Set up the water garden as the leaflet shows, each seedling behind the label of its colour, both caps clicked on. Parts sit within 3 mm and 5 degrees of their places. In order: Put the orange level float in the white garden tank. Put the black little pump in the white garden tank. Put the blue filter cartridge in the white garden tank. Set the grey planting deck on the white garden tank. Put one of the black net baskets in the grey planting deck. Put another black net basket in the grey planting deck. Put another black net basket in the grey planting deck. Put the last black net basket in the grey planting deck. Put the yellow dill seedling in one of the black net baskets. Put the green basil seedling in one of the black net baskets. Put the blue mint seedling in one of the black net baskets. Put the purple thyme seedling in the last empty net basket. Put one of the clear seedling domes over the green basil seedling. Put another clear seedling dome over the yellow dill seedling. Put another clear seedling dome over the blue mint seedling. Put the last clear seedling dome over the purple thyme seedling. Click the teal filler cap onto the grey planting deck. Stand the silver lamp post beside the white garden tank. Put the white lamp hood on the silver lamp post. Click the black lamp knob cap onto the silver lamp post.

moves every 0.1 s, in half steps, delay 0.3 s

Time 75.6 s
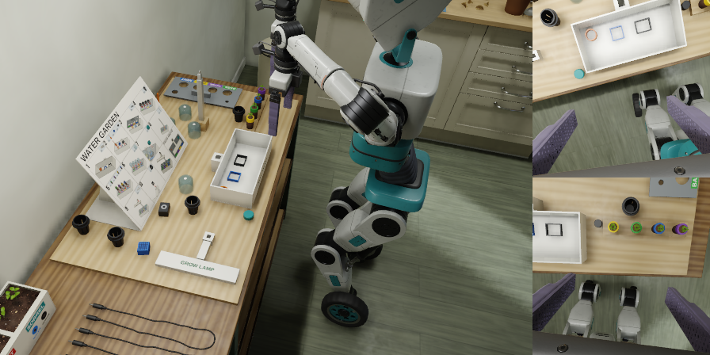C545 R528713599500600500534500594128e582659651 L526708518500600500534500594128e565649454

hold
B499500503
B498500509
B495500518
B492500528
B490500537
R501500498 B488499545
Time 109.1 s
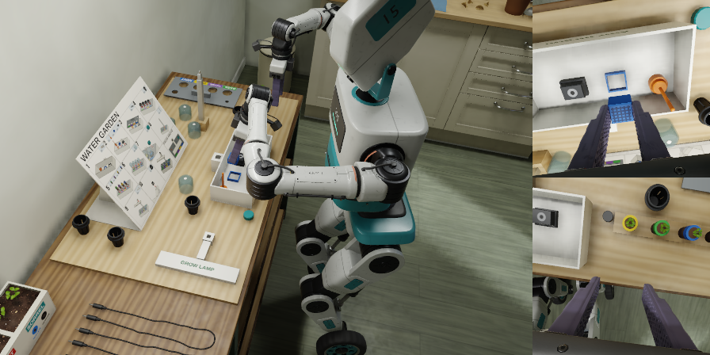C545 R528743592500600500523500597060e574691649 L493759531475597506477500403031e513702452

L500504500
L498522499499500502500
L498542499
L498552499
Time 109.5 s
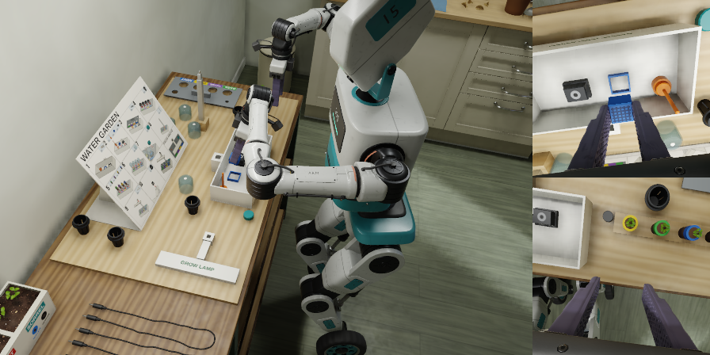C545 R528743592500600500523500597060e574691649 L493760532475597507477501403031e513703453

L500554500
L501552498
L500546500
L500536500
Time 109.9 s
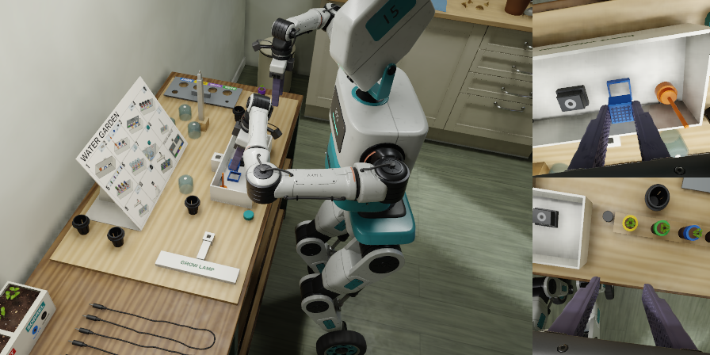C545 R528743592500600500523500597060e574691649 L493769532474596506477500403031e513707453

L500524500
L500518500
L501518498
L501518498
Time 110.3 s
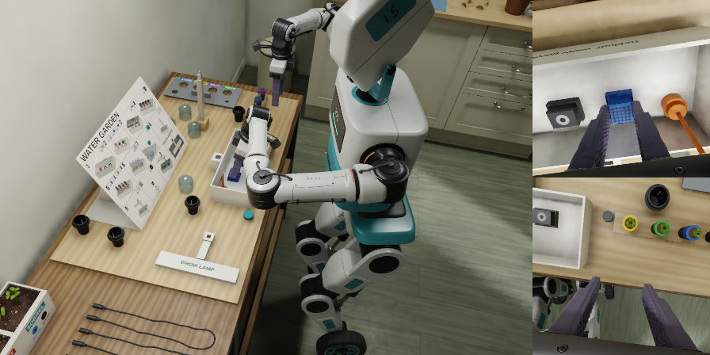C545 R528743592500600500523500597060e574691649 L493778532474596506477500403031e514712452

L501520498
hold
L501520498
hold
hold
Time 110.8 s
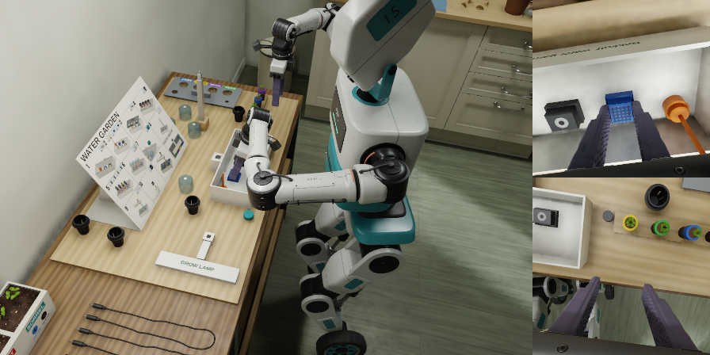C545 R528743592500600500523500597060e574691649 L493779532473596507477500403031e514713452

L501510498
L501502498499500498517
L501500498
hold
L500500500500500500500
hold
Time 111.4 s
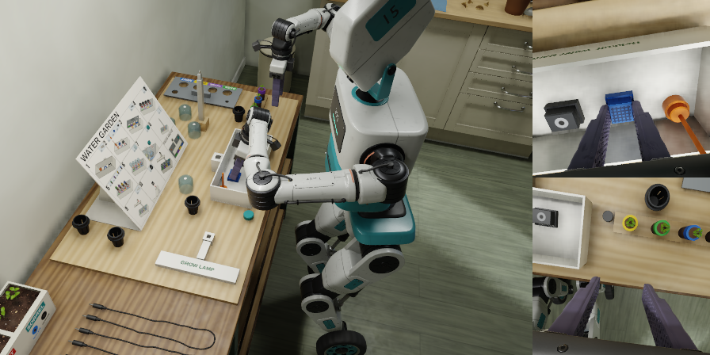C545 R528744592500600500523500597060e574692649 L493779532474596506477500403032e514713453

hold
R473510521501500504490 L500486500
R442520541503500509500 L502472494500500500512
R423528556502500513500 L511456470499500498500
R410530563504500516500 L522444442499500496500
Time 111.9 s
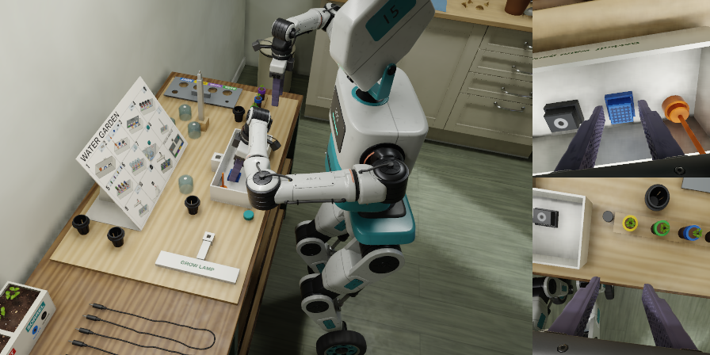C545 R527744593500600500523500597060e574691649 L493779532474596506477500403048e514713453

R407532566506500516500 L530438421500500494500
R405532567506500516500 L536440407498500491500
R404532569505500518500 L539452397497500491500
R405532567505500518500 L544466390497500491500
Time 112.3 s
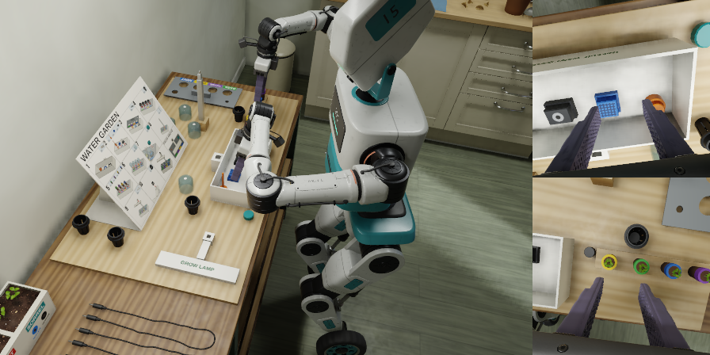C545 R510750605491600502523500597050e575694649 L496768523475597506477500403060e514708446

R405532567505500518500e477490493 L544474388497500491500
R403530567505500518500 L545476386495500488500
R403528567505500518500 L545476386495498488500
R405532567503500518500 L545476386497500489500
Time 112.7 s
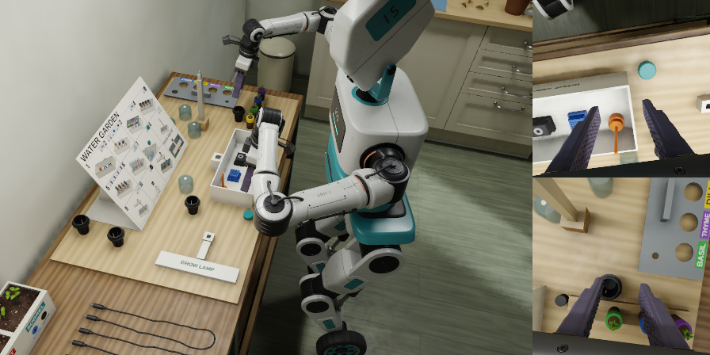C545 R489757620479598505523500597050e572694649 L505759500481598505477501403060e518704425

R405532567503500518500 L545476386497500489500
R405530565506500516500 L547476387495500490500
R419524555504500516500 L545476386495500490500e599486419
R437518542502500513500 L545476386497500489500e612482427
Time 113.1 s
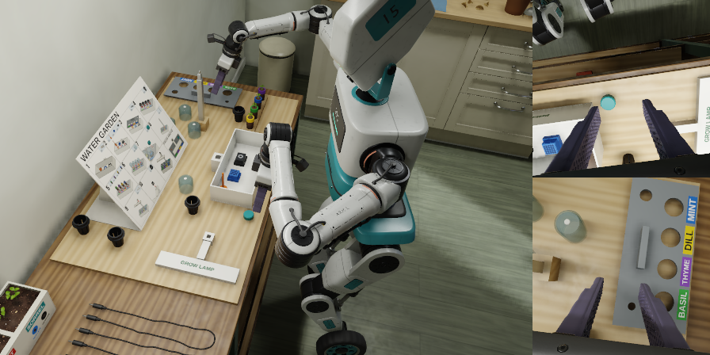C545 R468764635468594507523500597050e564692646 L514753475488599504477501403060e531702403

R464508523 L545476386497500489500e617490437
L544476390497500491500
R498498501501502502500 L539478405497500491500
L531482426
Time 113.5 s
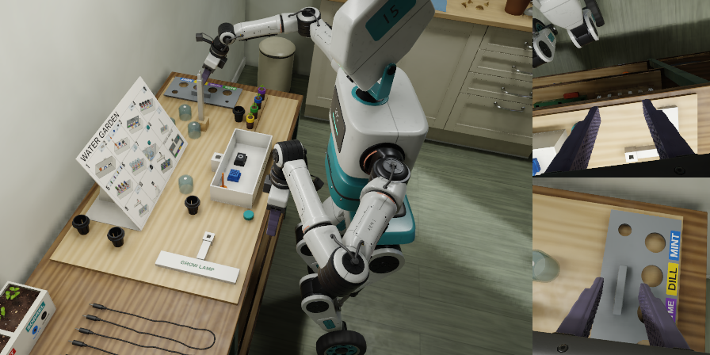C545 R453769647460591509523500597050e554693643 L524748450495600502477500403060e554699384

L515492458497500495500
R499500498 L504498487
hold
L500500500
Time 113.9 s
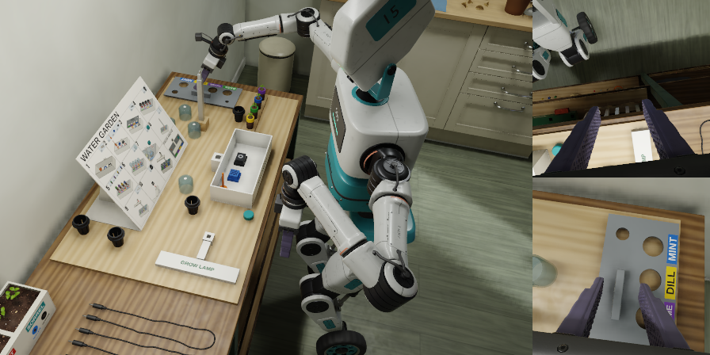C545 R452769647459591510524500597050e553694642 L531743432500600500477500403060e576698376

hold
hold
R498526499500498500500
R498550499e489506495
R500552500
